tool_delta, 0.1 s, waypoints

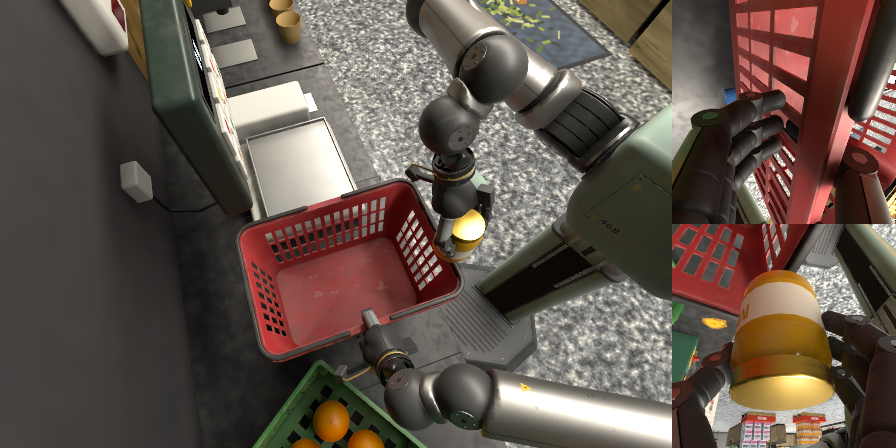R 214 558 253, 32 91 -25, 62 0 79, 66, tips 0 -44 145, 23 37 147, 0 40 147, -23 30 146. L 49 717 115, -19 81 56, -26 -59 77, 1, tips 0 11 145, 23 -8 146, 0 -8 146, -23 -8 146. Camera 1865, -2 90 44, 100 3 0

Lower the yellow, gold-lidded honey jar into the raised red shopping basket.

R500464465502501503486t500529494i500483497m500483497r500484496 L471501470497494509499t500476486i500514494m500514494r500514494
